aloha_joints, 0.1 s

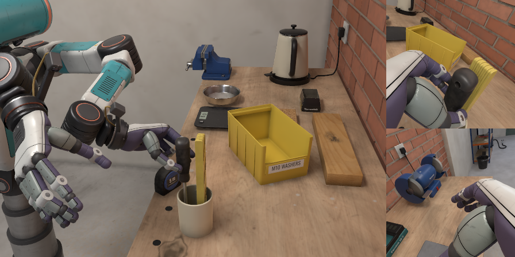R joints 67 82 -33 124 -136 100 -52, 497 -461 300, 77 3 -64, 3 -100 0, 93, tips 15 -10 122, 21 103 119, 4 105 123, -13 105 119, -28 102 98. L joints 106 -17 -99 76 -134 108 -3, 577 -198 182, 77 -25 -58, -31 -95 0, 33, tips 15 -20 122, 23 -70 123, 6 -67 123, -9 -31 78, -18 -32 71. Torso joints 353. Camera 730 -885 616, -16 87 -46, 99 17 -3
[1.842, -0.295, -1.721, 1.318, -2.339, 1.883, -0.049, 0.36, 0.015, -0.020, 0.122, 0.023, -0.070, 0.123, 0.006, -0.067, 0.123, -0.009, -0.031, 0.078, -0.018, -0.032, 0.071, 1.176, 1.435, -0.567, 2.170, -2.365, 1.753, -0.900, 1.00, 0.015, -0.010, 0.122, 0.021, 0.103, 0.119, 0.004, 0.105, 0.123, -0.013, 0.105, 0.119, -0.028, 0.102, 0.098, 0.353]

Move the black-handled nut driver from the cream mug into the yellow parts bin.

[1.842, -0.296, -1.721, 1.316, -2.339, 1.882, -0.050, 0.27, 0.015, -0.023, 0.122, 0.023, -0.064, 0.123, 0.006, -0.063, 0.123, -0.009, -0.031, 0.078, -0.018, -0.032, 0.071, 1.176, 1.436, -0.568, 2.169, -2.366, 1.752, -0.899, 1.00, 0.015, -0.010, 0.122, 0.021, 0.103, 0.119, 0.004, 0.105, 0.123, -0.013, 0.105, 0.119, -0.028, 0.101, 0.098, 0.353]
